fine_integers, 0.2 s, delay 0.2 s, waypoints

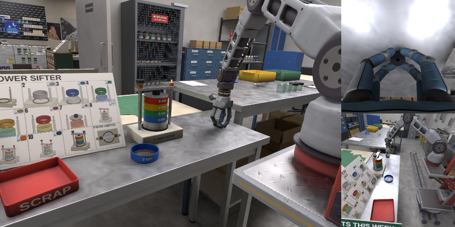R 809 -282 19, 0 0 -100, 6 -100 0, 9, tips 19 -13 146, 18 12 145, -18 11 145, -18 -12 145. Base. Camera 114 541 382, 77 -57 -29, -58 -81 6
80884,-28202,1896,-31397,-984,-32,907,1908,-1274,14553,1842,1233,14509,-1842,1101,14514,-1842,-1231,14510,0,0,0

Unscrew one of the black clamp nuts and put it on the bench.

80937,-28165,1736,-31400,-987,-43,0,1837,-638,14289,1842,371,14146,-1842,221,14154,-1842,-356,14147,-1,-58,0
